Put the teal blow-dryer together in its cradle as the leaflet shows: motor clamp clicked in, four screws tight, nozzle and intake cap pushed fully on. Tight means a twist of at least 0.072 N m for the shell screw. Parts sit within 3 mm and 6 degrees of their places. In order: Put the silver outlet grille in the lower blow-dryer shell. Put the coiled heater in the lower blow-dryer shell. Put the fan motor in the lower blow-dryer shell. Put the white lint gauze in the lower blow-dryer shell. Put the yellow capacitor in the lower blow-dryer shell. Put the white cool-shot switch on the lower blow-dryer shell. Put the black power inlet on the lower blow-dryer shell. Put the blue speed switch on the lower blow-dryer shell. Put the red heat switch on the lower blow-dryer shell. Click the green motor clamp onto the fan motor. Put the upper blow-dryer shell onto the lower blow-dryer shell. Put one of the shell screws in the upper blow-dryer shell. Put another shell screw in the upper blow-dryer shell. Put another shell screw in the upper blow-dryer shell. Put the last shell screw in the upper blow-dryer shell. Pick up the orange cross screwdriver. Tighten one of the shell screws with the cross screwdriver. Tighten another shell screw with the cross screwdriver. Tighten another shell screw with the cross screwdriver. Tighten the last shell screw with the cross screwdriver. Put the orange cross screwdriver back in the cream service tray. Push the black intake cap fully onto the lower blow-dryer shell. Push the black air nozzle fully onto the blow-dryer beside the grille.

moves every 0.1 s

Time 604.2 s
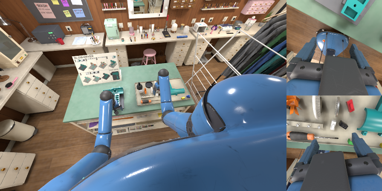C557 R537680380500600500591500542094e541642303 L443680330500600500591500542094e445643254

hold
R500497500 L500497500
R500490500e500491500 L500490500e500491500
R500482500e500482500 L500483500e500482500
R500479500e500478500 L500480499e500479499
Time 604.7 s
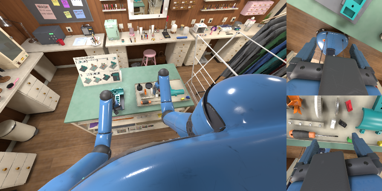C557 R537679380500600500591500542094e541643303 L443679330500600500591500542094e445645254

R500482499e500481499 L500482499e500481499
R500489499e500487499 L500488499e500487500
L500496500
hold
hold
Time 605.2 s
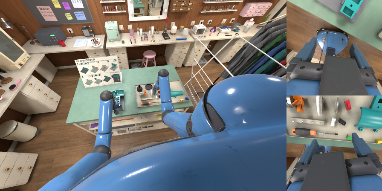C557 R537680380500600500591500542094e541642303 L443680330500600500591500542094e445643254

hold
hold
B501501500
B505504498
B511508495
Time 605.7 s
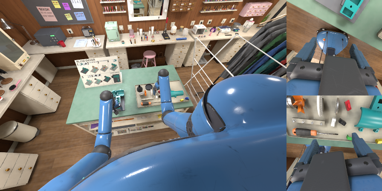C556 R536680381500600500591500542094e541642304 L442679331499600500591500542094e445644254

B517513493
B522517492
B527519490
B530521488
B531523488
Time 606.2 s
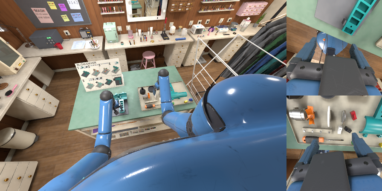C557 R537680380500600500591500542094e543642302 L443680330500600500591500542094e447643252

B531523488
B531522488
B529521488
B526519489
B521516491
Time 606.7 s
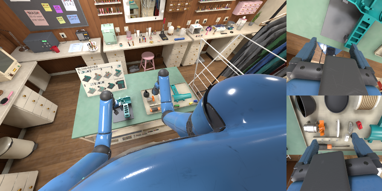C557 R537680380500600500591500542094e543642302 L443680330500600500591500542094e447643252

B516512494
B511508496
hold
hold
R502499499
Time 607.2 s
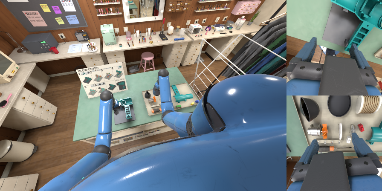C557 R537680380500600500591500542094e542642303 L443680330500600500591500542094e445643254

hold
hold
hold
R509506501500503500460
R522513502500506500460
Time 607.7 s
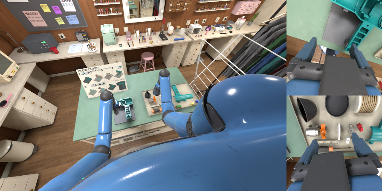C557 R540682380500600500592500540094e543642303 L443680330500600500591500542094e446643253

R533519502500508500460
R538521503500510500500
R535519503500509500460
R526515503501507499460
R513508502501504499463
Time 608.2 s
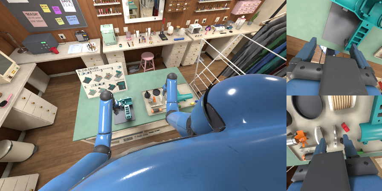C557 R556692382500600500597500525041e547642303 L443680330500600500591500542094e445643253

R503502500
hold
hold
hold
hold
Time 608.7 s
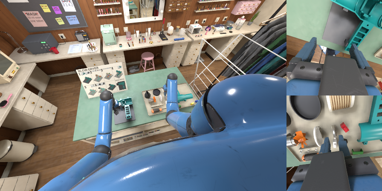C557 R557692382500600500597500525025e548642303 L443680330500600500591500542094e445643254

hold
R500509500499500500500
R500519499
R500522499
R500520499
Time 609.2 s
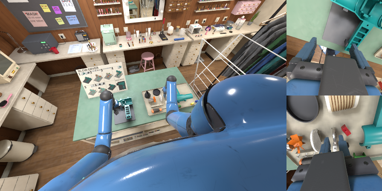C557 R557700382500600499597500525025e548642303 L443680330500600500591500542094e445643254

R500512500
hold
hold
R500499499500500500474
hold
hold
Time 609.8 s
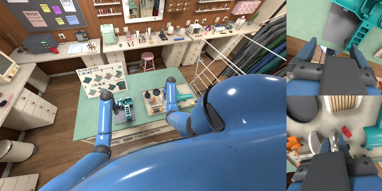C557 R557702382500600499597500525017e548642303 L443680330500600500591500542094e445643254

hold
hold
hold
hold
hold
R500486500 L487501492501500500500
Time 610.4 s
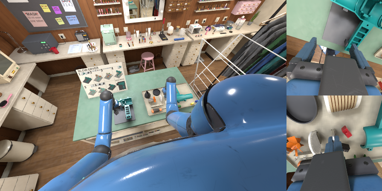C557 R557701382500600499597500525005e548642303 L442680330500600500591500542094e445643253

R498472500 L472502483503500500500
R491465498 L460502474503500500500
R483464496 L453502469502500501500
R471469494 L449503467
R460478492 L448503467
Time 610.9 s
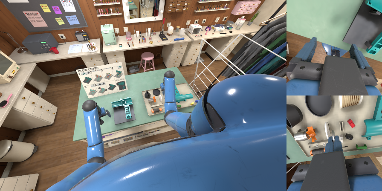C556 R547683380501600500597499525005e546642303 L418681315499600504591499542094e441647241

R451487491 L449504467
R445493490 L449504467499500501500
R443497489 L448503467
R442499489 L448503466498500501500
R442500489 L448503466
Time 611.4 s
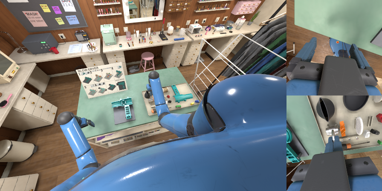C557 R516680374501600499597499525005e536643300 L390683296499600503591500542094e436649233

R442500489 L450503468498500500500
R443501489 L458503473498499500500
R443501490 L468502479498499500500
R443500490 L482500489
R443500489
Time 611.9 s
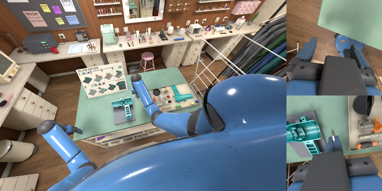C557 R484681368501600499597499525005e524640301 L373684285500600501590500543094e431648233

R443500489 L500500499
R443500489
R443500489
R443500490
R442500490
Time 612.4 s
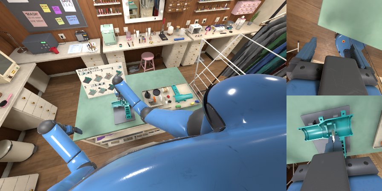C557 R452681362501600499597499525005e508633304 L373684285500600500590500543094e430648233

R443501489
R447504490
R453509491500501501500
R467515494
R481519497
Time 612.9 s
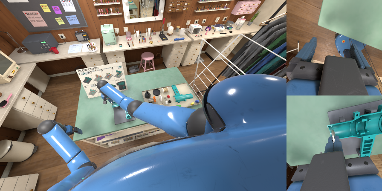C557 R428687357501600499597499524005e490619308 L373684285500600500590500543094e431648233

R492513499
hold
hold
hold
hold
hold
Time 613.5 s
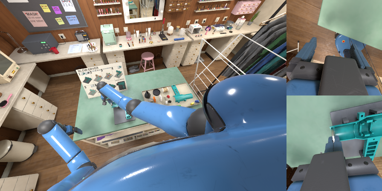C557 R426689357500600499597500524005e488617309 L373684285500600500590500543094e430648233

R499501501
R499503501500500499500
R499504500
R499505500
R499505500
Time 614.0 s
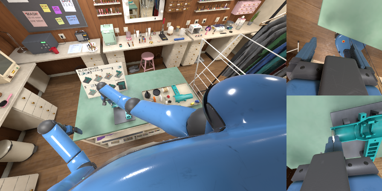C557 R426691357501600499597499524005e487614310 L373684285500600500590500543094e430648233

R500505500
R501505499
R500505499
R500505500
R500505500
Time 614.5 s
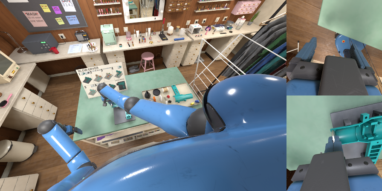C557 R426694357501600499597499524005e486613310 L373684285500600500590500543094e430648233

hold
R500501500500500499500
hold
hold
hold
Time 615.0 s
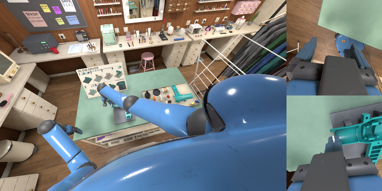C557 R426695357502600499597498524005e485611311 L373684285500600501590500543094e430648233

R501501500500500500510
R501501500500500500509
hold
hold
hold
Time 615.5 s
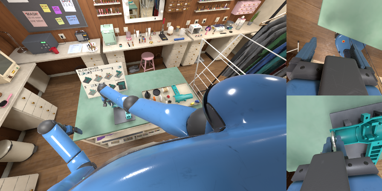C557 R426695357502600499597498524014e485611311 L373684285500600500590500543094e430648233

R500490501
R502476501500501500540
R515475505500505500540
R533484511500511500540
R548494517500516500540
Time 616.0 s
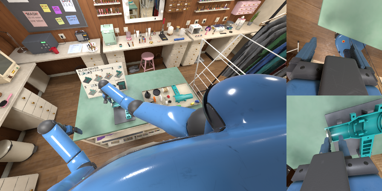C557 R433686360502600499599499516032e493621309 L373684285500600501590500543094e431648234

R555500520500518500533 L501499501
R558503521500519500500
R559504521500520500500
R558504520500519499500
R557504520500519499500
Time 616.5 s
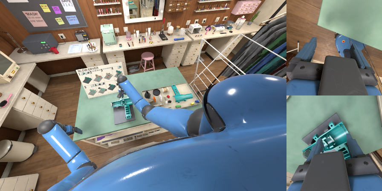C557 R464687371501600499598499480065e512633308 L373684285500600500590500543094e430648233

R557504521500519499500
R557504521501519500500
R557503521501519500500
R558503521500519499500
R557503521500520499500
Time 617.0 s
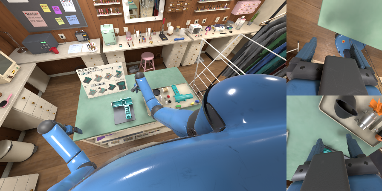C557 R496689383500600499584499445065e526636310 L373684285500600501590500543094e430648233

R557504520500519500500
R557504521501519500500
R557503521501519499500
R557503521500519499500
R557503521500519500500
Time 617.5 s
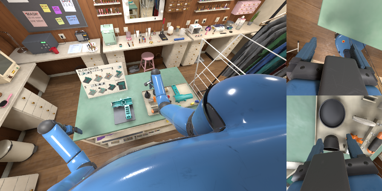C557 R528692395500600499558499418065e538634316 L373684285500600501590500543094e430648233

R556503521501519500500
R556503521501519499500
R550502518500517499500
R540502514501513500500
R525501509501508500500
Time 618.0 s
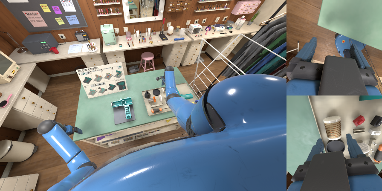C557 R556693405500600500528500404065e549626326 L373684285500600500590500543094e430648233

R510500503
R501499501500501499500
hold
hold
R499506499
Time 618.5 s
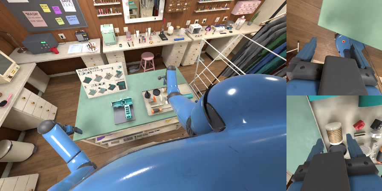C557 R559693407500600500525500403065e550625328 L373684285500600500590500543094e431648233

R499517498
R499522498500501500500
R500521500
R500514500
hold
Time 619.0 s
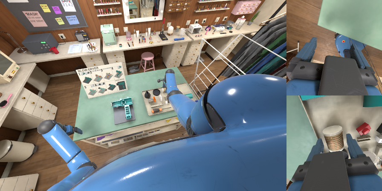C557 R558703406500600499524499403065e550623329 L373684285500600500590500543094e430648233

hold
R500499500501500500460
R500500500501500500460
R500500500500500500460
hold
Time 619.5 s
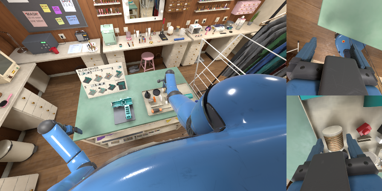C557 R558703406501600500524500403065e550624329 L373684285500600500590500543094e430648233

hold
R500500500500500500460
R500499500500500500490
R500499500500500500490
R500500500500500500490
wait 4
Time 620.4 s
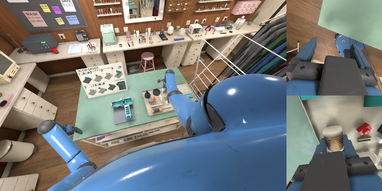C557 R558703406501600500524500403046e550623330 L373684285500600500590500543094e430648233

R498486499
R493474497
R481472492
R468475487
R456481483
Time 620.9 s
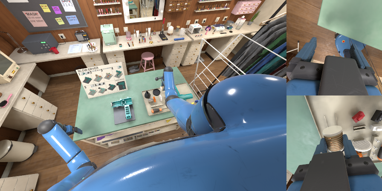C557 R550692403501600500524500403046e546629323 L373684285500600500590500543094e430648233

R448488480
R446492479
R446493479
R445494480
R445494480
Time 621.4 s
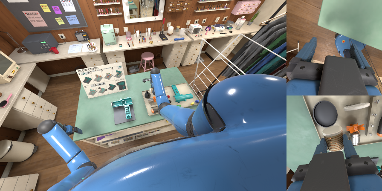C557 R521687392501600500524500403046e535636313 L373684285500600500590500543094e430648233

R446494479
R446494479
R445494479
R446494479
R446493480
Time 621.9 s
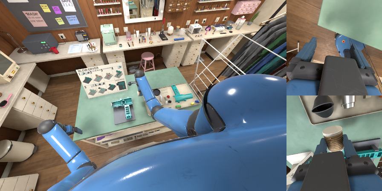C557 R490684380501600500524500403046e523637308 L373684285500600500590500543094e430648233

R446493480500499501500
R446494479
R446494479500500500500
R445493480
R446494480
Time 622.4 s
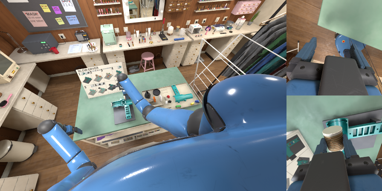C557 R460681368501600500524500403046e509632307 L373684285500600500590500543094e430648233

R447495480
R450498480
R461506485
R473516490
R486524495
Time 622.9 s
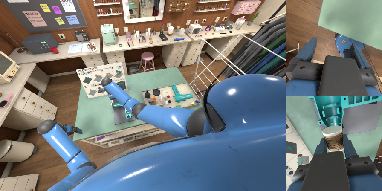C557 R436683359501600500524500403046e496624307 L373684285500600500590500543094e431648233

R497526499
R502517500
hold
R501500500
hold
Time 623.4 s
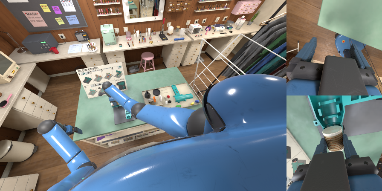C557 R435691359501600500524500403046e495624307 L373684285500600500590500543094e430648233

hold
R500502500
R500504500
R500505500500500501500
R500505500
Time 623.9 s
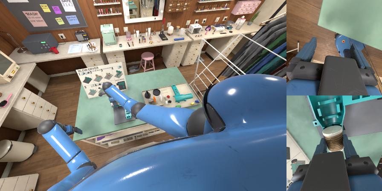C557 R435692359500600500524500403046e495623307 L373684285500600500590500543094e430648233

R501505500
R500505500500501500500
R500505500
R500505500
R500505499
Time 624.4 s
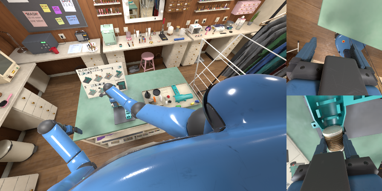C557 R435696359500600500523500403046e495623308 L373684285500600500590500543094e430648233

R500503499
R500501500
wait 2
R501501500500500500510
R501501500500500500509
hold
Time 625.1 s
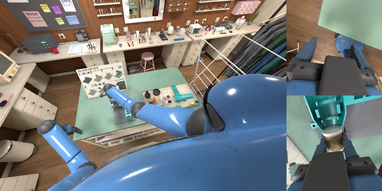C557 R435696359500600500523500403046e494623308 L373684285500600501590500543094e430648233

hold
hold
hold
R500498500
R500486500
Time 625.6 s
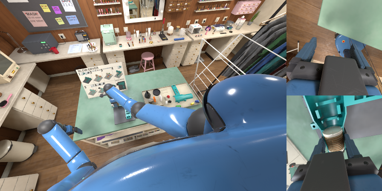C557 R435697359500600500523500403055e495623308 L373684285500600500590500543094e430648233

R503475500
R519477503
R537485506
R551494507
R558500509500499500500
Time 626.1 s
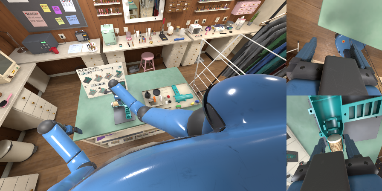C557 R449687361500600500523500403055e506632304 L373684285500600501590500543094e431648233

R560504509
R560504509
R560504509
R559504509
R559504509
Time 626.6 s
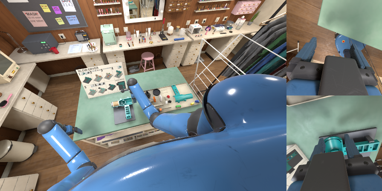C557 R482689367499600500524501403055e524641299 L373684285500600501590500543094e430648233

R559504509
R559504509
R557504509
R549503507
R537502506500499499500
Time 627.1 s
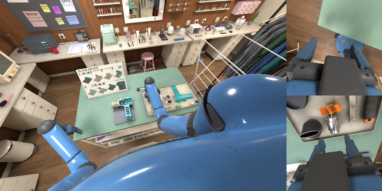C557 R513691371499600500524500403055e535645295 L373684285500600501590500543094e430648233

R521501503
R507500501
hold
hold
R499510499500501500500
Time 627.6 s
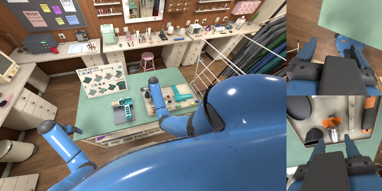C557 R519692372500600500525500403055e537645295 L373684285500600500590500543094e431648233

R499520499
R500522500
R500520500
R500512500
hold
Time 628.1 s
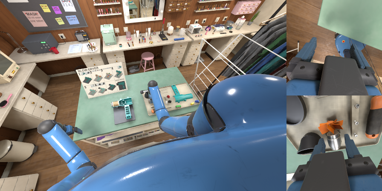C557 R518702372500600500524500403055e537645294 L373684285500600500590500543094e430648233

hold
R500499500500500500460
R500500500500500500460
R500500500500500500460
R500500499500500500460
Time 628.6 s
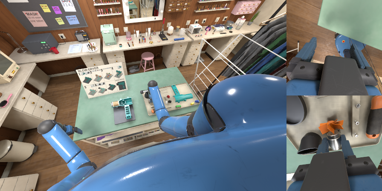C557 R518702372500600500524500403037e537645294 L373684285500600500590500543094e430648233

R500500499500500500490
R500500500500500500490
R500500500500500500490
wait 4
R498487500
R494476499
R479477497
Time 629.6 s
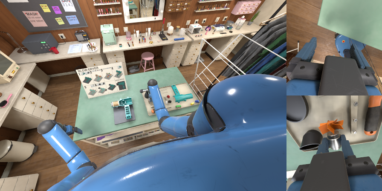C557 R517696372500600500524500403036e536645294 L373684285500600500590500543094e430648233

R463483495
R451488494
R446493492
R444496493
R444496493
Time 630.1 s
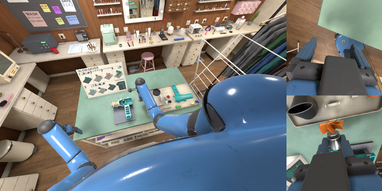C557 R491691368501600500524500403036e527642298 L373684285500600500590500543094e431648233

R445495492
R445495492
R446496493500500500500
R448497493
R457500494
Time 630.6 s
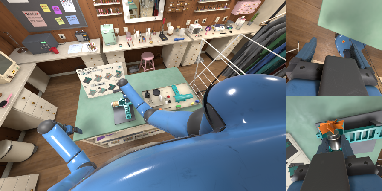C557 R460689364501600500524500403036e511635303 L373684285500600500590500543094e430648233

R470502496
R485502498
hold
hold
R501499500
